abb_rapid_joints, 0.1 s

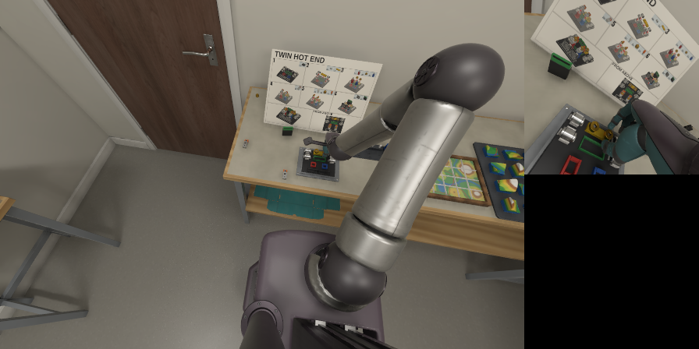R joints 18 49 16 116 20 -26 -27, 541 -24 40, 5 -1 -100, 99 -11 5, 11, tips 15 29 124, 16 65 126, 6 44 74, -10 40 65, -21 40 59. Torso joints 774. Base. Camera 6 162 791, 46 7 -88, 14 -99 0
MoveAbsJ [17.6,48.6,15.7,116.4,20.5,-26.0,-26.7], vmax, fine, tool0;
g_MoveTo 10.6;
Set_thumb [15.4,29.0,124.4];
Set_index [15.8,65.2,125.9];
Set_middle [6.2,43.9,73.9];
Set_ring [-10.0,40.3,65.5];
Set_little [-20.9,39.8,59.2];
Set_torso [774.3];
Set_base [0.0,0.0,0.0];

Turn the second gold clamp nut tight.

g_MoveTo 5.5;
Set_thumb [2.6,33.6,124.4];
Set_index [27.6,60.5,125.9];
Set_middle [6.1,43.8,73.8];
Set_ring [-10.1,40.3,64.6];
Set_little [-20.6,39.8,59.4];
Set_base [0.1,-0.2,0.0];
